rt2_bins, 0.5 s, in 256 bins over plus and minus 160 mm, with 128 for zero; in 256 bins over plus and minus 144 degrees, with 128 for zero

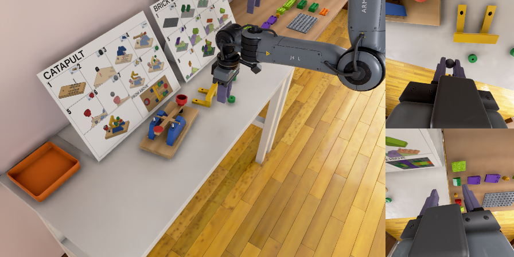R 380 -282 138, 0 0 -100, 0 -100 0, 60. L 267 232 79, -1 6 -100, 0 -100 -6, 21. Base. Camera -33 975 782, 33 -59 -73, -87 -49 1

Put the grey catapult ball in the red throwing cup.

0 128 128 128 128 128 128 92 205 166 150 134 129 128 254 128 128 128
